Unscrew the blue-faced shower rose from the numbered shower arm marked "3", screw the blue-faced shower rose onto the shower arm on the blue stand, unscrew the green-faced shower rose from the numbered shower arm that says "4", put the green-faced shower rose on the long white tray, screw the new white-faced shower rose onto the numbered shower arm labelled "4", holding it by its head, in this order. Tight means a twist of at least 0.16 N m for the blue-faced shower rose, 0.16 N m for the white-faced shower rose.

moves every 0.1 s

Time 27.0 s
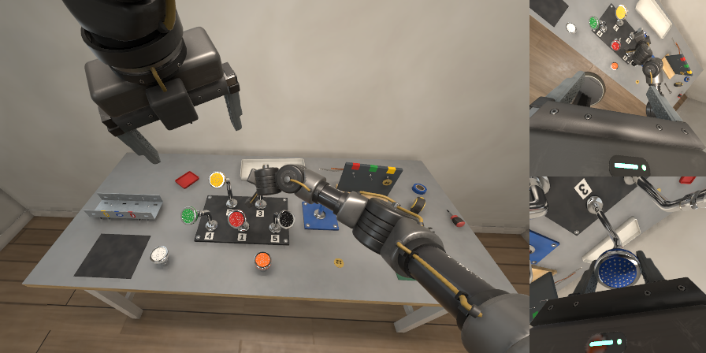C544 R496648396491571570405474515064e562599315 L474544315502593538590482540110e411469277 E503545

R499499500507453455500e502466518
R499499500507452454500
R499499500506453454500
R500499499506452454500
R500499499506453454500
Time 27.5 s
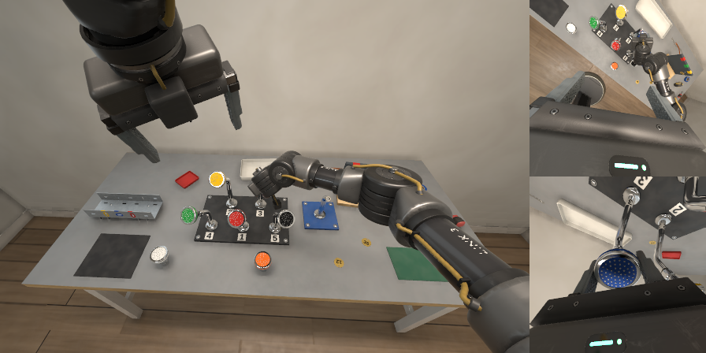C544 R496648396491570570423540450064e560582323 L474544315502593538590482540110e411468277 E503545

R500499499506453454500
R500499499506453454500
R500498499506453454500
R500498498506454454500
R500498498506454454500
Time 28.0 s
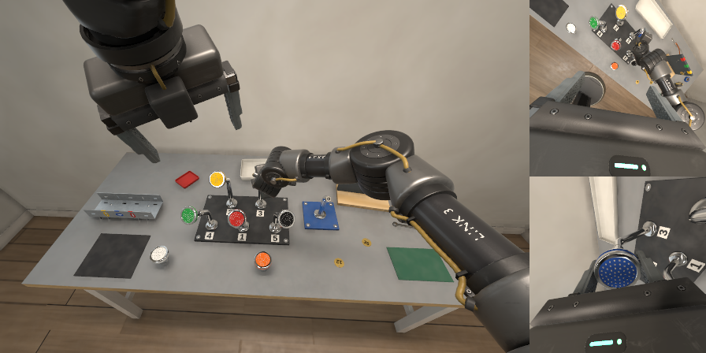C544 R496647396490571570532569435064e553565326 L475544315502593538590482540110e412468277 E503545

R500497498506453454500
R500497498506454454500
R500497498506457457500
R500497498504471471500
hold
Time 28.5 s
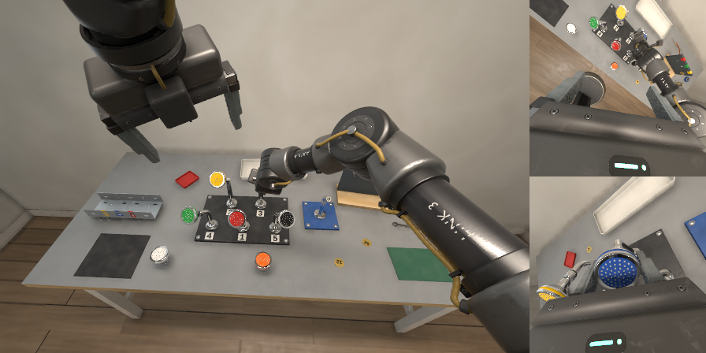C544 R496647396490571570594530483064e543554325 L475544315502593538590482540110e412468277 E503545

hold
hold
hold
R501499499500500500500
hold
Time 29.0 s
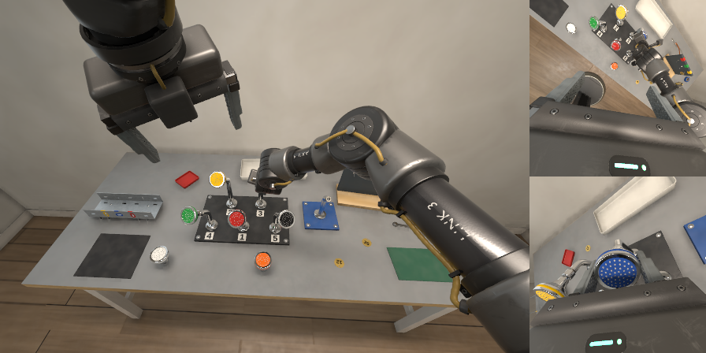C544 R496647396490571570595529484064e542553325 L475544315502593538590482540110e412468277 E503545

hold
hold
R501498498500501501510
R500497498500504504500
R500497498498518518500
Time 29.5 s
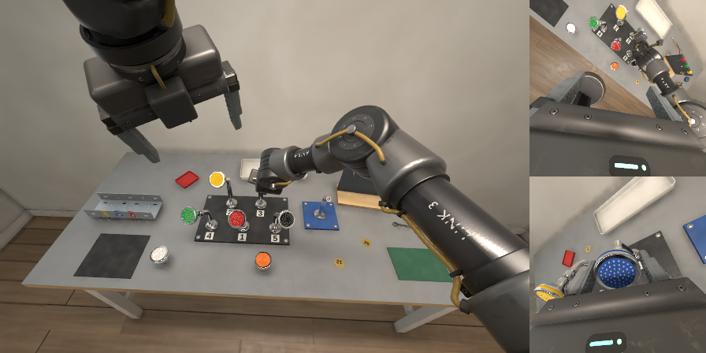C544 R496647396490571570594529483073e542553325 L475544315502593538590482540110e412468277 E503545

R499498498496534534500
R499501500494545544500
R500502501494547546500
R500502502494546546500
R500501502494547546500
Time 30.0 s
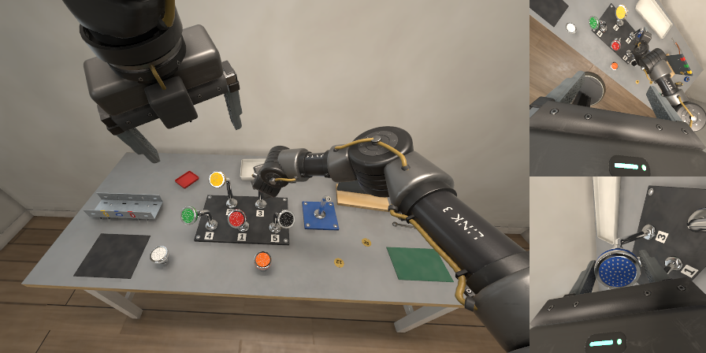C544 R496647396490571570530569434074e552564326 L474544315502593538590482540110e412468277 E503545

R500500501494546546500
R500500500494546546500
R500500500494546546500
R500500500494546546500
R500500500494547546500
